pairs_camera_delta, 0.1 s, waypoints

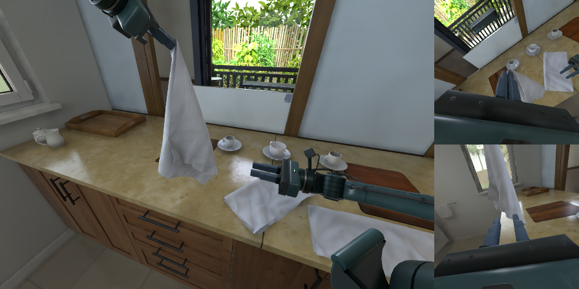R 118 77 512, -94 -18 30, 35 -48 81, 27. L -116 -244 394, 44 7 90, 47 83 -30, 2. Head -25 31. Camera 531, 0 -86 -52

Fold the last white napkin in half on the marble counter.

R: position x=-6 y=+5 z=+8 rotation rx=+0.0 ry=-0.7 rz=+0.1 | L: position x=+2 y=+3 z=-1 rotation rx=-2.9 ry=-4.6 rz=-8.8 grip=-2 | head pan=-0.3 tilt=+0.1
